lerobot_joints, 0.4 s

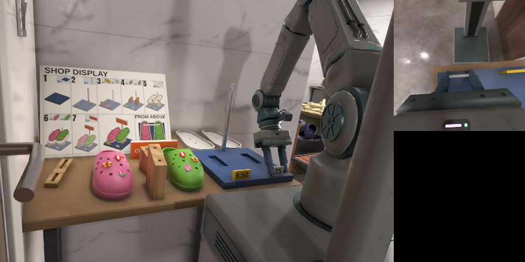R joints 20 42 6 113 -15 56 -6, 391 -123 842, -51 -2 -86, -7 100 1, 43. Torso joints 526. Camera -248 420 1159, 89 -37 -27, -35 -93 11
{"j1.pos": 19.8, "j2.pos": 41.9, "j3.pos": 6.1, "j4.pos": 113.5, "j5.pos": -15.3, "j6.pos": 56.0, "j7.pos": -6.1, "grip.pos": 39, "t1.pos": 525.8}

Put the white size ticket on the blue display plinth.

{"j1.pos": 19.9, "j2.pos": 42.1, "j3.pos": 5.9, "j4.pos": 113.3, "j5.pos": -15.2, "j6.pos": 55.4, "j7.pos": -5.6, "grip.pos": 30, "t1.pos": 525.4}
